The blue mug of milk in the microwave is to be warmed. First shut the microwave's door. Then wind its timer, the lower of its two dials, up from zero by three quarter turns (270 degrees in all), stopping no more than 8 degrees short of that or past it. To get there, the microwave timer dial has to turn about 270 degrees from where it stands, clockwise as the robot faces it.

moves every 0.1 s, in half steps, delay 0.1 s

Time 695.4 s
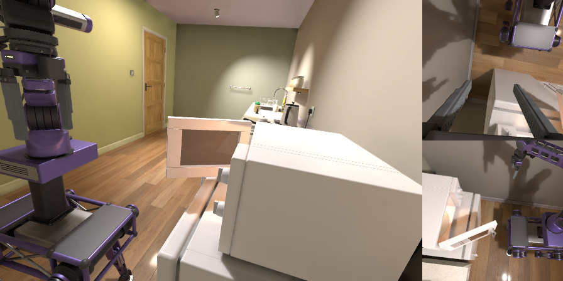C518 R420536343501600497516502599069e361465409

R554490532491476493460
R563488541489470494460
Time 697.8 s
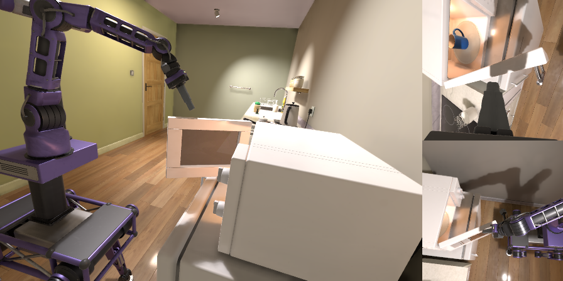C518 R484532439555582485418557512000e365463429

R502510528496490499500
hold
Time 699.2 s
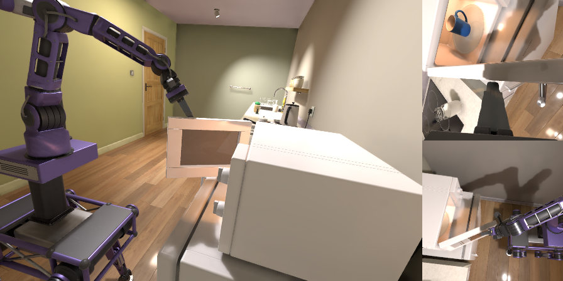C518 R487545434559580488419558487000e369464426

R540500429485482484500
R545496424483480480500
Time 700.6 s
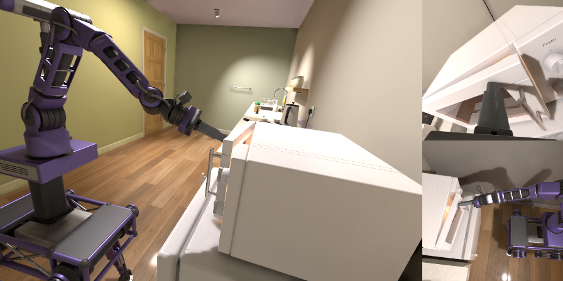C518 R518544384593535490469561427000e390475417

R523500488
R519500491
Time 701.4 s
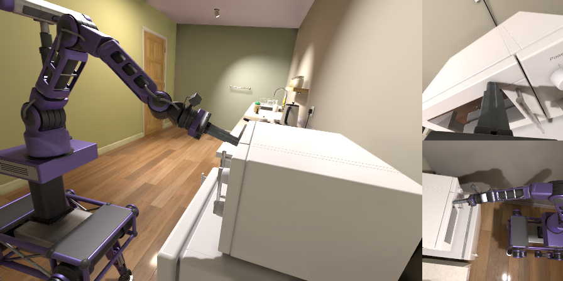C518 R524544381594533489471560425000e394478415

hold
hold
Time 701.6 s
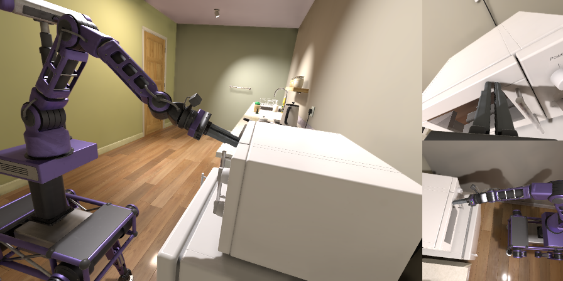C518 R524544381594533489471560425002e394478415

hold
R498500500
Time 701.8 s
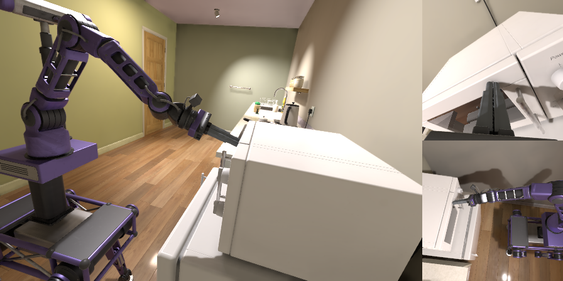C518 R524544381594533489471560425000e394478415

R488498502496498499500
R474496504491494495526
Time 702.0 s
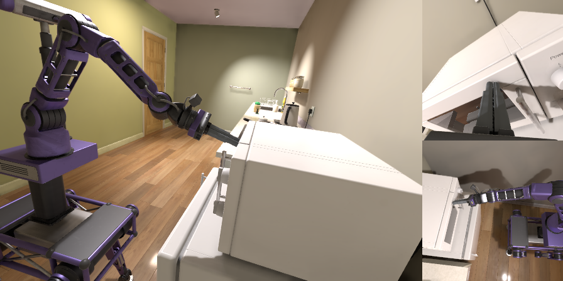C518 R523544381594532490471559424000e393478415

R456500505487492492500
R441506499480492489500
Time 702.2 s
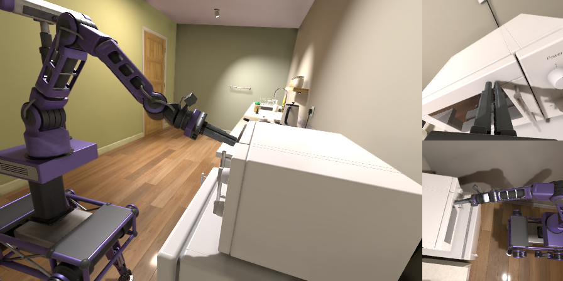C518 R519544382595529491476556421018e391476417

R431522484474496486500
R431540472472498486500
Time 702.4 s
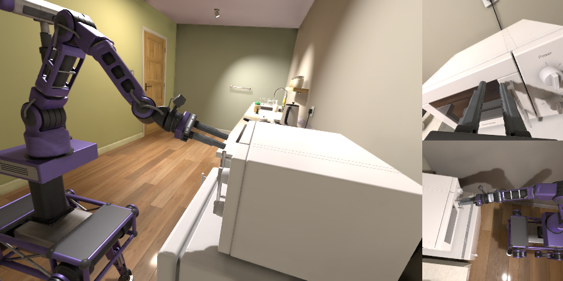C518 R511546380597523490480549415026e390475418

R439556461468502489500
R452562453468506491500
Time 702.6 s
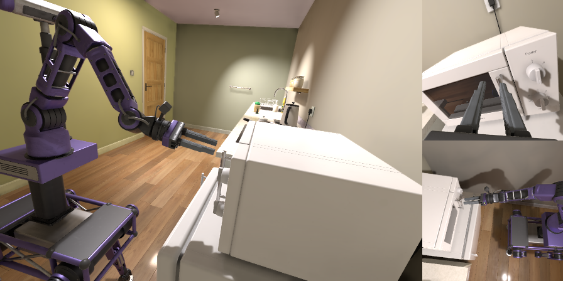C518 R504552376598517487481539410026e392476418

R468568448467508493500
R480568446467510495500
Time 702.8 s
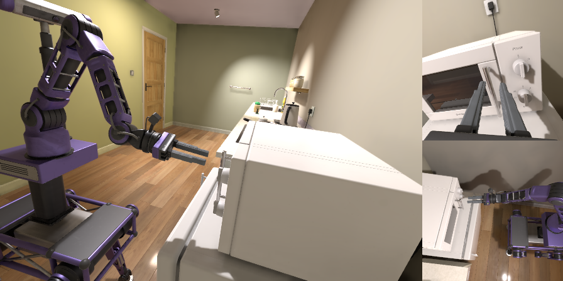C518 R500559370598513483480528406026e398481416

R490572447467510497500
R498572448469510499500
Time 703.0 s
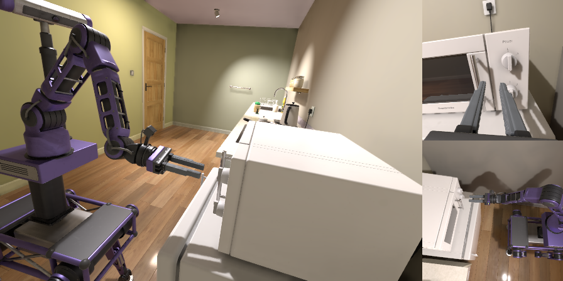C518 R498567364597509478476516404026e405487415

R509566454476508500500e552564480
R517554465482506501500e545560493
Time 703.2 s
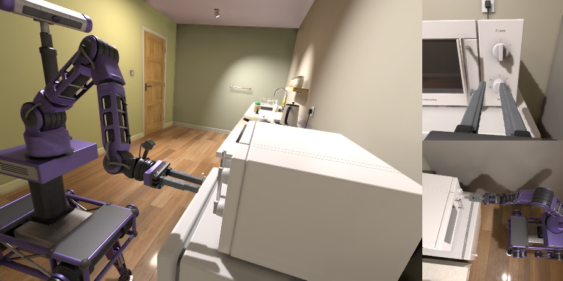C518 R499574359596507474473506404026e411495413

R518538475488504502500e540550512
R519526489494502501500e528534512
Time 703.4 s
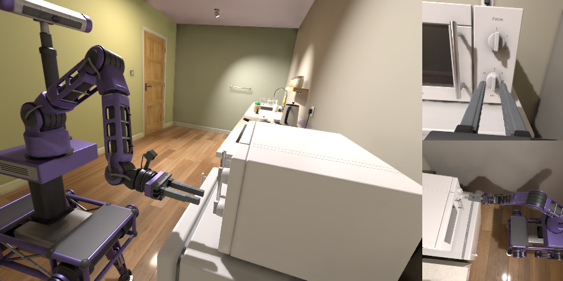C518 R501579356596506472472501404026e416501414

R509512495498500500500e513516504
Re502504502
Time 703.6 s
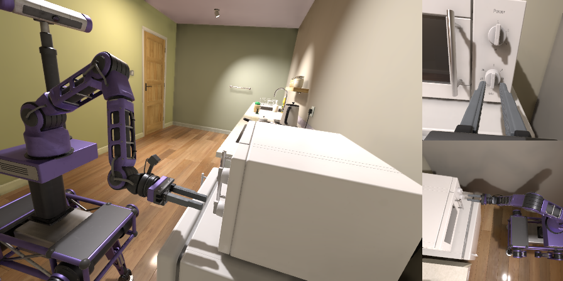C518 R503580355596506472472500404026e417503414

hold
hold
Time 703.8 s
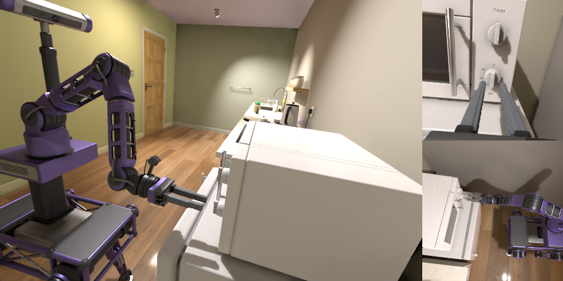C518 R503580355596506472472500404026e417503414

R512502496
R525502492
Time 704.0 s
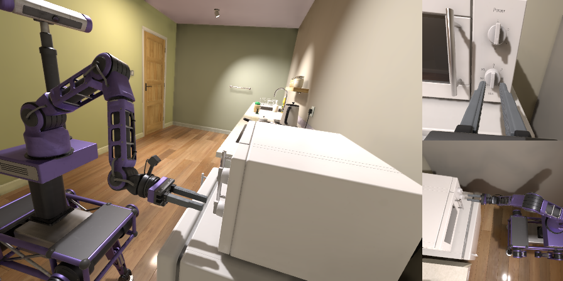C518 R504580355596506472472500404026e417503414

R531502491
R529500492
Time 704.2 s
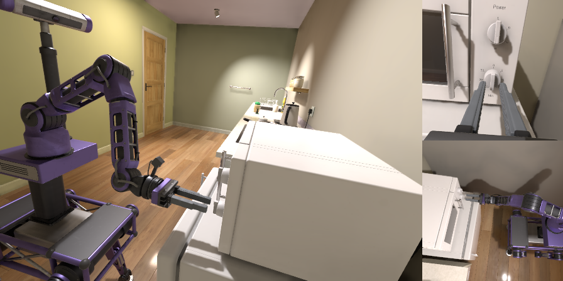C518 R507581354596506472472500404026e418505414

R521502493
R514500496
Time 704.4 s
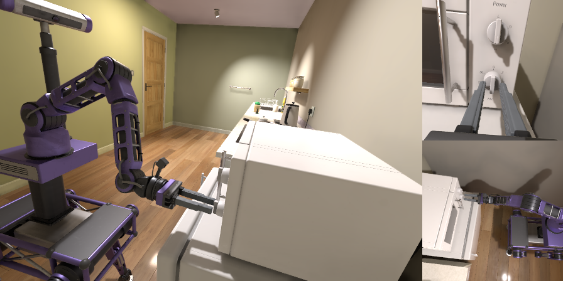C518 R510581353596506472472500404026e419506414

hold
R502500500
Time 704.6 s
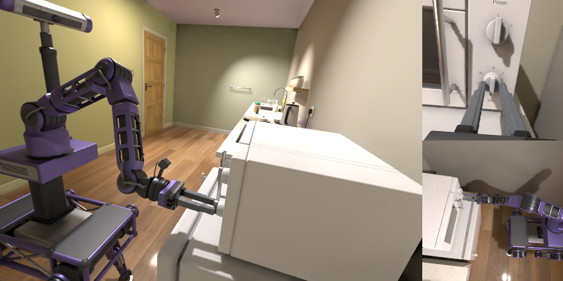C518 R510581353596506472472500404026e419506414

R500500500500500500474
R500500500
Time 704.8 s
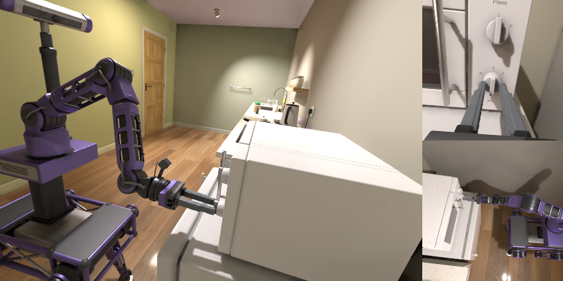C518 R511581353596506472472500404022e419507414

hold
hold
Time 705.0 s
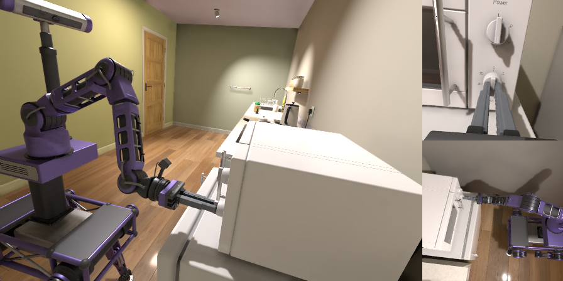C518 R511581353596506472472500404009e419507414

R500500498502500500500
R500500498517502495500
